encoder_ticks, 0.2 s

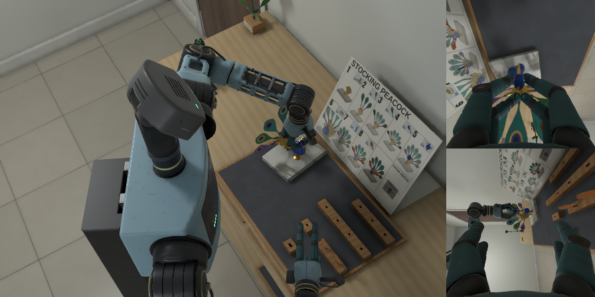R joints 0 29 -47 95 111 -38 76, 327 61 216, 11 97 -20, 4 -21 -98, 112, tips 19 -66 131, 19 66 131, -19 66 131, -19 -66 131. L joints -23 64 -3 109 50 -81 47, 314 445 178, -7 15 -99, -90 -43 0, 5, tips 19 9 131, 19 -11 131, -19 -7 130, -19 8 130. Torso joints 928. Base. Camera 310 -729 1669, -12 61 -78, 99 2 -14
2053,2373,1516,3130,3310,1617,2916,112,19,-66,131,19,66,131,-19,66,131,-19,-66,131,1787,2782,2013,3291,2621,1130,2579,5,19,9,131,19,-11,131,-19,-7,130,-19,8,130,928,0,0,2048

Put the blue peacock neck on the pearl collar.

2054,2374,1516,3130,3309,1618,2917,112,19,-66,131,19,66,131,-19,66,131,-19,-66,131,1752,2785,2077,3244,2653,1131,2613,0,19,7,130,19,-8,130,-19,-5,129,-19,8,130,928,0,0,2048
